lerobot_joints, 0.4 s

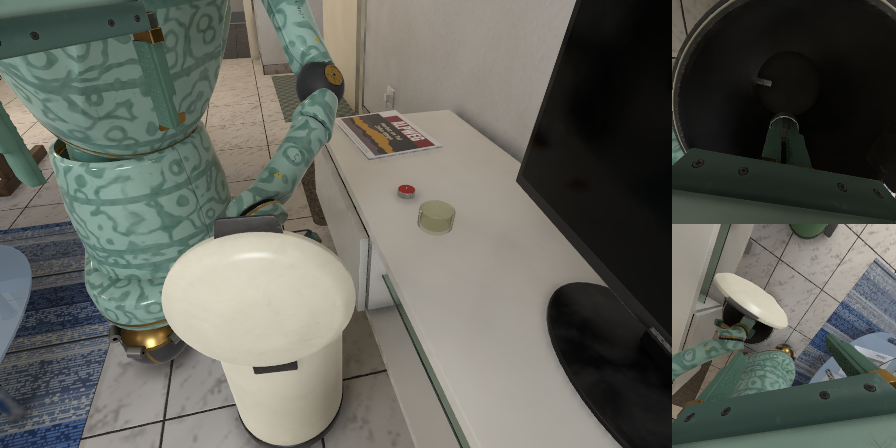R joints 144 67 -105 136 -112 107 -147, 474 -261 730, 0 1 -100, 0 -100 -1, 110. L joints 69 -6 -97 64 66 -84 145, 441 -80 319, -1 0 -100, 62 -79 0, 8. Torso joints 13. Camera 788 -399 855, -43 67 -61, 85 53 -1
{"right_j1.pos": 144.5, "right_j2.pos": 66.9, "right_j3.pos": -104.6, "right_j4.pos": 135.8, "right_j5.pos": -111.9, "right_j6.pos": 107.3, "right_j7.pos": -146.5, "right_grip.pos": 100, "left_j1.pos": 68.9, "left_j2.pos": -6.1, "left_j3.pos": -97.0, "left_j4.pos": 64.4, "left_j5.pos": 66.3, "left_j6.pos": -83.9, "left_j7.pos": 144.7, "left_grip.pos": 7, "t1.pos": 13.2}

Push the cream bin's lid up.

{"right_j1.pos": 144.4, "right_j2.pos": 66.9, "right_j3.pos": -104.6, "right_j4.pos": 135.8, "right_j5.pos": -111.9, "right_j6.pos": 107.2, "right_j7.pos": -146.5, "right_grip.pos": 100, "left_j1.pos": 67.3, "left_j2.pos": -7.8, "left_j3.pos": -97.2, "left_j4.pos": 58.9, "left_j5.pos": 64.4, "left_j6.pos": -79.9, "left_j7.pos": 141.1, "left_grip.pos": 3, "t1.pos": 13.2}
